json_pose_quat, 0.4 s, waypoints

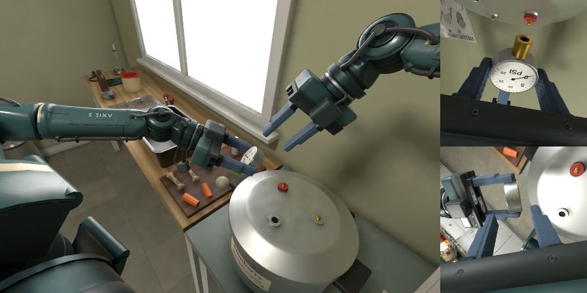R 438 139 1186, -24 52 -82, 38 -73 -57, 46. L 418 186 1119, 40 -85 -35, 91 42 1, 59. Base. Head 35 38. Camera 101 49 1420, 65 45 -61, 57 -82 0
{"right": {"position": [0.438, 0.139, 1.186], "rotation": [0.293, -0.928, -0.224, 0.059], "gripper": 0.046}, "left": {"position": [0.418, 0.186, 1.119], "rotation": [0.483, 0.443, 0.691, -0.305], "gripper": 0.059}, "base": [0.000, 0.000, 0.000], "head": [0.603, 0.662]}

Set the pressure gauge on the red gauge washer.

{"right": {"position": [0.420, 0.181, 1.116], "rotation": [0.298, -0.930, -0.205, 0.064]}, "left": {"position": [0.417, 0.186, 1.119], "rotation": [0.483, 0.443, 0.691, -0.306], "gripper": 0.054}}
